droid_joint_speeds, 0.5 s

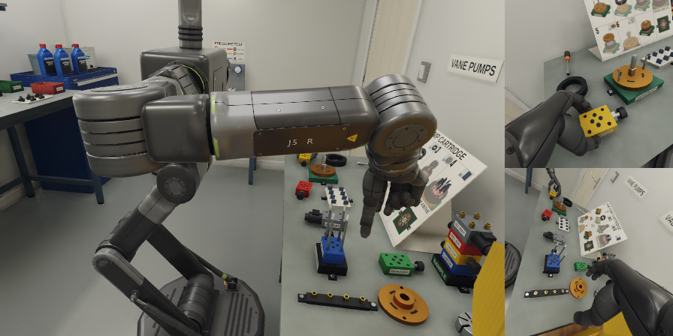R joints 121 82 -114 92 122 -70 -51, 422 -422 254, 0 0 -100, 55 83 0, 72, tips 15 3 125, 24 90 126, 6 91 126, -10 41 66, -21 39 60. L joints -11 54 11 94 86 -57 -12, 387 418 22, -5 -41 -91, -99 12 0, 42, tips 15 -18 124, 24 -74 125, 6 -75 125, -10 -41 58, -21 -40 53. Torso joints 319. Base. Camera 245 -865 530, -7 91 -41, 99 9 4

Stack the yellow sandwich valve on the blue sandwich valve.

[0.00, 0.00, 0.00, 0.00, 0.00, 0.00, 0.00, 0.25, 0.000, 0.000, 0.000, 0.000, 0.000, 0.000, 0.000, 0.000, 0.000, 0.000, 0.000, 0.000, 0.000, 0.000, 0.000, -0.12, 0.12, 0.19, 0.22, 0.03, -0.09, 0.21, 0.71, 0.000, 0.000, 0.000, 0.000, 0.000, 0.000, 0.000, 0.000, 0.000, -0.001, -0.005, -0.004, -0.001, -0.002, -0.003, 0.000, 0.000, 0.000, 0.000]
